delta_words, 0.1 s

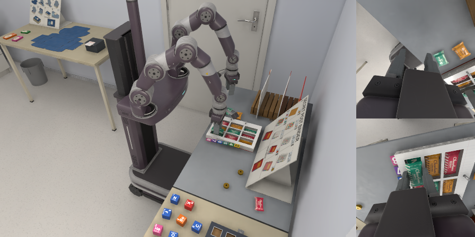R 162 962 995, 0 100 -1, 44 0 90, 32. L 265 936 1296, 0 100 0, 20 0 -98, 46. Base. Camera 1016, -3 66 75, 100 5 0

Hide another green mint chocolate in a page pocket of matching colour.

R down 2 tipaway 0 close 3 L right 0 B500500500
